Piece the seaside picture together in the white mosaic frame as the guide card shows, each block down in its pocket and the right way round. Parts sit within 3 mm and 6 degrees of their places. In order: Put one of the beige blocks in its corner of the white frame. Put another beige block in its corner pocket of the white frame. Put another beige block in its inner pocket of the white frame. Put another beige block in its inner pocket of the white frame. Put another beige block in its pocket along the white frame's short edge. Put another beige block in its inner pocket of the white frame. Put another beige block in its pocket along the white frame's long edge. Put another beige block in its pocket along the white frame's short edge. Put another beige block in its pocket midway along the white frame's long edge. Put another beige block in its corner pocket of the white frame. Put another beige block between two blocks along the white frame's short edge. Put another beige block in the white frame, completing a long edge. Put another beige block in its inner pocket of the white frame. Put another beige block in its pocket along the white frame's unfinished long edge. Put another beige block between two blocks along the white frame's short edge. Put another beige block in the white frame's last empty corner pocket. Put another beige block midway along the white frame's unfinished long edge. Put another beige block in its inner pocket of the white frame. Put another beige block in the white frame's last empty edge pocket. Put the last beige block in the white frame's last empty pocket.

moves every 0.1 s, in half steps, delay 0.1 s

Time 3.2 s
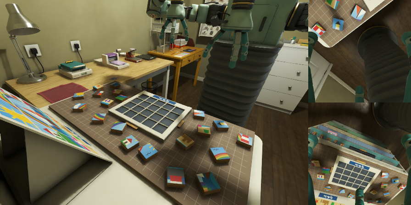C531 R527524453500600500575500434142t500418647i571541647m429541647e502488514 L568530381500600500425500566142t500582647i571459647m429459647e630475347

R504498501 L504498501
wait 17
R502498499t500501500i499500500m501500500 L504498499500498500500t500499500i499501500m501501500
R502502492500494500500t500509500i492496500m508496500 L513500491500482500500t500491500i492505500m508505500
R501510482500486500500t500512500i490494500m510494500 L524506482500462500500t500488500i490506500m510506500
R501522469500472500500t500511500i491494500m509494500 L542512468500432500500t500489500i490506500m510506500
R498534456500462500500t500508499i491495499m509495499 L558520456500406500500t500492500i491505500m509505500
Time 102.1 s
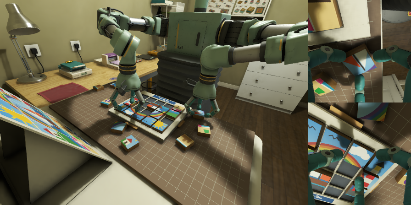C531 R479581371499600501418498557061t500462640i533519640m467519641e449507433 L553589375500600498524501597049t500532633i528484633m472484633e607506338

hold
Li497500499
R493496509t500493507i507504507m494504506 Lt500493500i499500500m501500500
R484496518t500491507i508505507m492505506 Lt500499500i498501499
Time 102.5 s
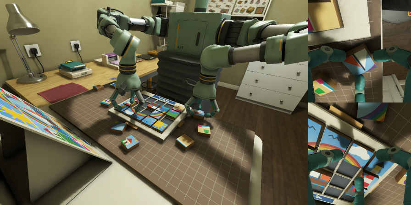C531 R479581371499600501418498557061t500461640i533519640m467519641e449507433 L553590375500600498524501597049t500532633i528484633m472484633e607506338

R469494537t500492505 Lt500498499i495503498m505503498
R450490558500502500500 Lt500497498i491505496m509505496
R436488577 Lt500494497i488507494m512507494
R427486587500504500500
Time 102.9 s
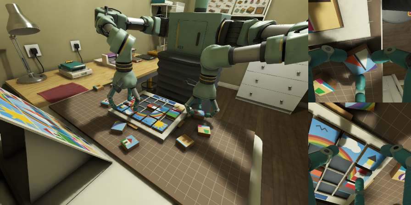C531 R473580377499600501418498558079t500453646i541524647m459524646e446506437 L553590375500600498524501597045t500529632i528486633m472485633e607506338

R426486589500504500500 L499496502
R426486589500504500500 L499492502i488503495m513505494
R426490589500504500500 L501480502
R425492589500504500500 L501458502
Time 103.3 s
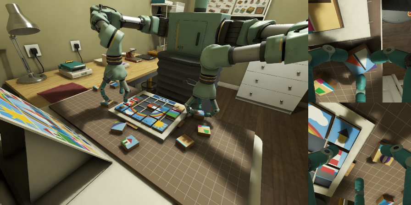C531 R461579390499600501420499559079t500452646i541524647m459524646e436504451 L553589375500600499524501597044t500528632i528487632m472486633e607506338

R425494589500504500500 L497444503500492500500t500496499m513504494
R425496589500504500500 L489444501500476500500
R426500589500504500500 L479456502500450500500i487502495
R425504589 L465472500500420500500
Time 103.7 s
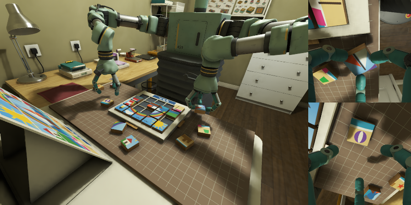C531 R450578402499600500421499561079t500452646i541524647m459524646e429502467 L553582375500600499521501598044t500528632i528487632m472486633e608502339

R425506587500504500500 L454482501500398500500
R425506587500504500500 L448488502500386500500
R427508587 L446490501500380500500
R426510589502504501500 L446490501500380500500
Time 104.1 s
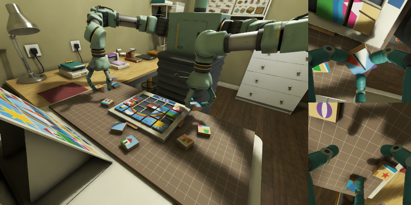C531 R436579418499600500422499563079t500452646i541524647m459524646e425503483 L545579375501600499465501594044t500527632i528487633m472486633e603503338

R433514583 L448492500499378502500m514504494
R445518567 L448492502499380502500i487502495e454520501
R461518547500502500500 L448494500499378502500e456526502
R480512526 L446494499500378500500e451524503
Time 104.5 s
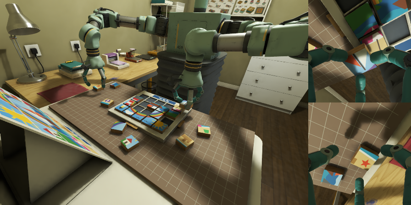C531 R426582430499600501423499564079t500452646i541524647m459524646e423505497 L536578375501600500414501551044t500527632i528487633m472486633e595507338

L446494499500378500500
L446494499500378500500m514504493
L448498502499380502500
L450498500499380502500i486502494
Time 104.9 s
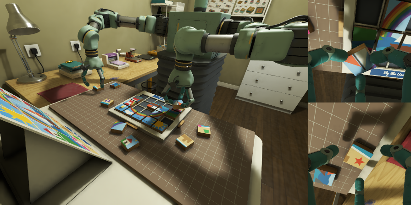C531 R423583432499600501424499565079t500452646i541524647m459524646e423505500 L527577374502600501401502486044t500527632i528486633m472486633e588511338

R502496501 L449498502499380502500
L448498500500378500500
L448500500500378500500
L446502499500378500500
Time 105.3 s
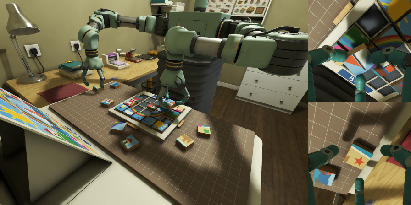C531 R423583432499600501424499564079t500452646i541524647m459524646e423505500 L519577374500600501431501427044t500527632i528486633m472486633e581517339

L448504502500378500500
L448504502500378500500i486501494
L448504500500378500500t500498499
L448504500499380502500m514503493
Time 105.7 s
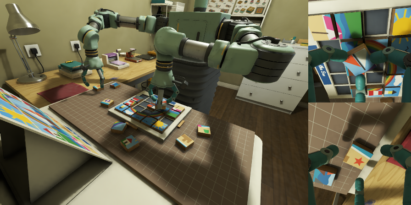C531 R423583432499600501424499564079t500452646i541524647m459524646e423505500 L510578374500600502492501400044t500527632i527486633m472486633e574523342

L448504500499380502500
L448506500500380500500
L452508501500388500500m515503493
L461512499500406500500
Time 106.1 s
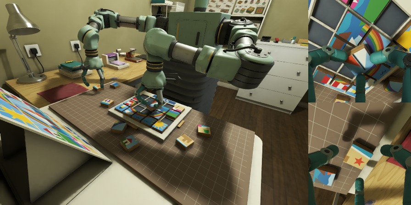C531 R423583432499600501424499564079t500452646i541524647m459524646e423505500 L501579374499600501555502417044t500527632i527486633m472486633e567528345

L475512501499434502500
L487508501499462502500
hold
hold
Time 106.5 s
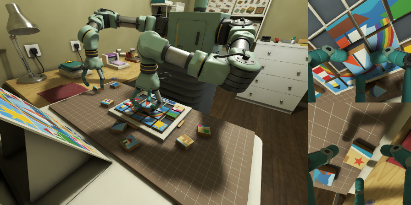C531 R423583432499600501424499564079t500452646i541524647m459524646e423505500 L496581374499600501581502441044t500527632i527486633m472486633e562533348

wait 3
Lt500499499
R504496499 L504498499m515502493
hold
Lt500499500
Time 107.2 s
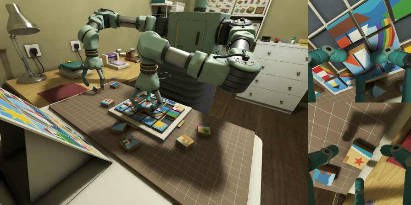C531 R423583432499600501424499564079t500452646i541524647m459524646e423505500 L496581374498600501582502443044t500527632i527486633m472486633e562533348

R504496499
hold
hold
R506514500499500502500t500507496i493496495m507496495 L504510501500502500500
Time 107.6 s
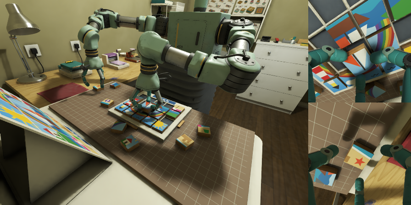C531 R424583432499600501424499564079t500452646i541524647m459524646e423505500 L496581374498600501582502443044t500527632i527486633m472486633e562533348

R510530501t500512491i490494490m510494490 L504520501498506499500
R510538501t500512490i490494489m511494489 L504526501
R506530502t500508492i496497494m505498494 L504522501
Rt500502497i496498494m504498494 L502518501i486501494m516502493
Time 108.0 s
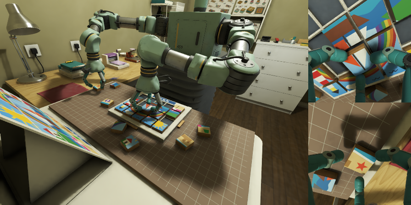C531 R425588432499600501424499564055t500464637i531518637m470517637e423507499 L497584374499600500581501441044t500527632i527486633m472486633e562535348

R502506501 L504514501
hold
Rt500501499
Rt500503497
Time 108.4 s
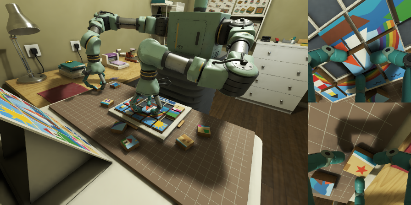C531 R425589432499600501424499564050t500465636i528516633m472516633e423508499 L497587374499600500581501441044t500527632i527486633m472485633e563536348

Rt500502500i497498499m503498499 Lt500501500
Rt500502502i494497498m506497498
Rt500503502i492495496m508495496 Lt500497498i488505495m513506494
Rt500500499i499501500m500501500
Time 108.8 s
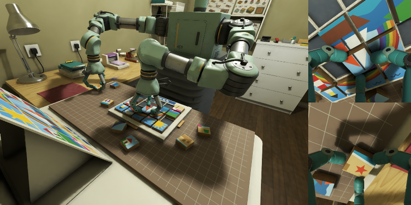C531 R425590432499600500424499564048t500468636i528515633m472515632e423508499 L497587374499600500581501441044t500527632i527486633m472486633e563536348

hold
Rt500499498 Lm513505494
Rt500500498m501502501
Li489504495m512504494
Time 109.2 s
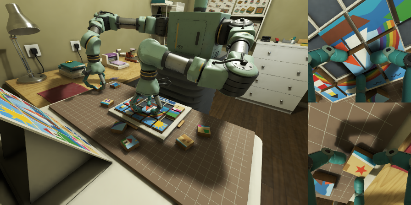C531 R425590432499600500424499564048t500468634i528516633m472516632e423508499 L497587374499600500581501441044t500527632i527486633m472486633e563536348

Lt500498499i495502498m506502498
Lt500501500i500500501m500500501
L504496501t500502500i501499500m499499501
L504492501t500503500i503498502m497498503
L502480501t500504502i505498504m496498505
Rm502500499 L502464499t500506505i507496508m493495509
L500462500t500507507i504497506m493494509
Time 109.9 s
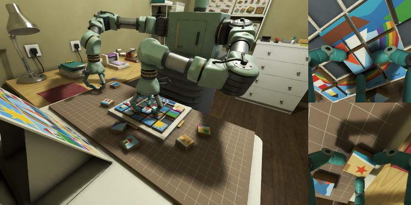C531 R425589432499600501424499564048t500468633i528516633m472517633e423508499 L497586374499600500581501441047t500529632i528485633m470485634e563536348

Ri499500499 L502472501t500506506m499497503
Li500499501m502499499
Lt500503502
Lt500501500
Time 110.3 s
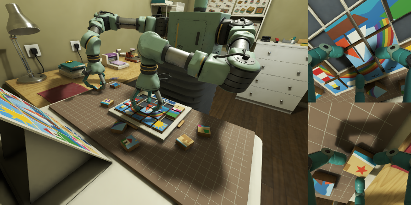C531 R425590432499600501424499564048t500468633i528516633m472517633e423508499 L497581374499600500581501441061t500537640i534482640m465480642e562533348

Rm502499499
Rt500504500m500499500 L501498496t500503504i503497505m497498505
Rt500507500i499499500 L499496483500502500500t500510507i508495506m492495506
Rt500501500i496497499m504498499 L492492464500504500500
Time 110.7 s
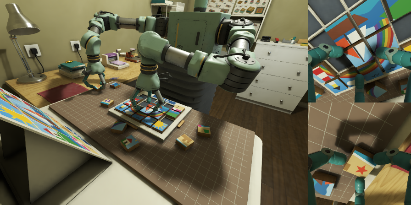C531 R425590432499600501424499564048t500469633i528516632m472516633e423508499 L497581374499600500581501441063t500538640i535481641m466480641e562533348

Rt500502499i492495497m508496497 L485488435500508500500
Rt500504497i488493494m512493494 L477486412500510500500
L474486397500512500500
Rm512495494 L471490392502514501500
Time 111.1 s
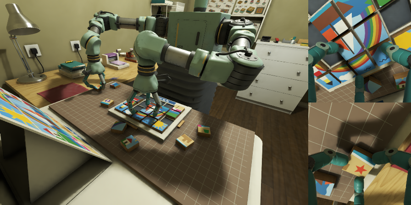C531 R425589432499600500424499564044t500472632i528514632m472514633e423508499 L494580365499600500579501438080t500548647i541477646m459476647e562530347

R502494501i487495494 L471494390500514500500
R502486501 L471498390500514500500
R502464501 L471504392500514500500
R509444498 L472508396499514502500
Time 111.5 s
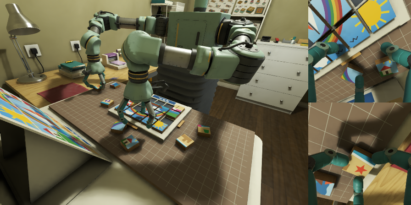C531 R425589432499600501424499564044t500473632i528514632m472513632e423508499 L490580350500600501574501433080t500548647i541476646m459476647e560525347

R528438489i487496494m513497494 L477516412499512502500
R556446479502498501500 L486518433
R596458461502496501500t500504499 L495516461
R630468446 L499508481498502501500
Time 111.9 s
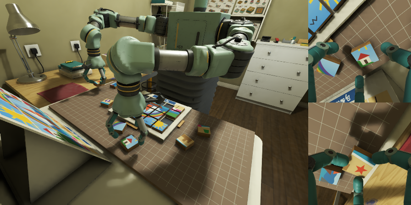C531 R427581431499600500424499564043t500473632i528514632m472513632e423504499 L485582333500600502569502427080t500548647i541476646m459476647e554523350

R653476438500494500500
R662484434500494500500m513498494
R662490434500494500500
R662496434501494498500
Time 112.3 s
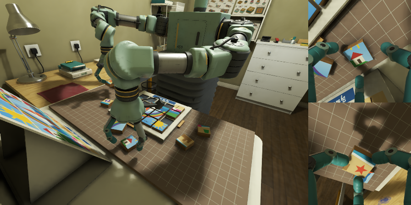C531 R449577422498600501422498562043t500473632i528514632m472513632e424502485 L485583330499600501568501427080t500548647i541476646m459476647e553524351

R662502434501494498500
R662506434
R664512435500494500500
R657516439
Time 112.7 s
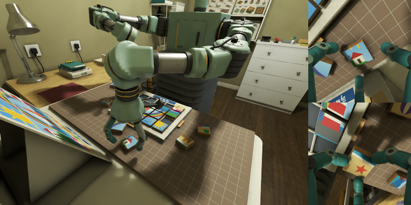C531 R475577411498600501420498560043t500473632i528514632m473514632e430503462 L485583330499600501568501427080t500548647i541476646m459476647e553524351

R633520449500496500500
R600520462499496498500
R560516478i486496494
Rm513498495
